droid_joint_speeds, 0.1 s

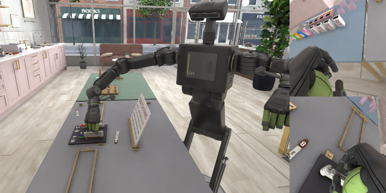R joints 59 62 -80 74 110 -41 -50, 520 -367 38, 0 1 -100, 71 70 0, 1, tips 18 34 106, 18 57 108, 7 44 67, -10 42 59, -21 40 54. L joints 78 89 -69 119 81 -63 22, 429 370 267, 1 0 -100, -98 20 -1, 8, tips 17 -30 107, 18 -64 108, 7 -43 74, -10 -40 66, -22 -39 60. Torso joints 461. Base. Camera 1119 382 561, -76 -56 -32, -60 80 2

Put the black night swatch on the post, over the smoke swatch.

[-0.01, 0.00, 0.00, 0.00, 0.01, 0.01, -0.01, 1.00, -0.003, -0.014, 0.011, 0.004, 0.012, 0.008, 0.000, 0.000, 0.000, 0.000, 0.000, 0.000, 0.000, 0.000, 0.000, 0.00, 0.00, 0.00, 0.00, 0.00, 0.00, 0.00, 0.91, 0.000, 0.000, 0.000, 0.000, 0.000, 0.000, 0.000, 0.000, 0.000, 0.000, 0.000, 0.000, 0.000, 0.000, 0.000, 0.000, 0.000, 0.000, 0.00]
